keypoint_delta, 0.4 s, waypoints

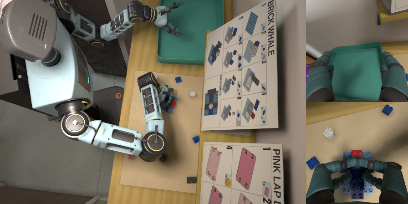R 73 1080 257, 48 85 -20, -39 0 -92, 0, tips 19 -6 109, 19 7 109, -19 18 109, -19 -18 110. L 114 871 596, 87 47 17, 4 28 -96, 112, tips 19 66 131, 19 -66 131, -19 -66 131, -19 66 131. Base. Camera 1147, -1 97 23, 100 1 0

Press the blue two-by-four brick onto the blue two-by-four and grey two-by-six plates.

R499514499502499501502499501t500501500i500498499m500496498r500504498 L500500499501500500501500500 B500500500
